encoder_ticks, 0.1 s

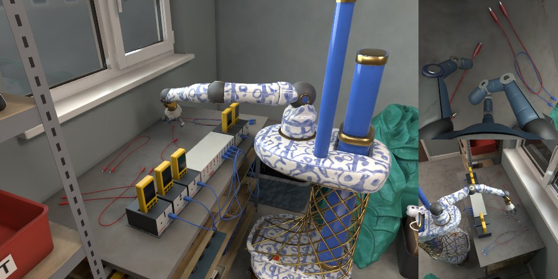R joints -28 85 -64 51 34 52 139, 744 -75 827, 25 -55 -79, -80 -58 15, 54, tips 0 -38 140, -18 -11 96, -39 23 147. Torso joints 529. Base. Camera -144 1176 1501, 42 -78 -47, -89 -46 -4
1727,3014,1316,2625,2440,2640,3634,54,0,-38,140,-18,-11,96,-39,23,147,529,0,0,2048

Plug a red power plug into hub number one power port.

1725,3013,1316,2628,2440,2639,3633,54,0,-39,140,-18,-11,95,-40,23,147,529,11,0,2048
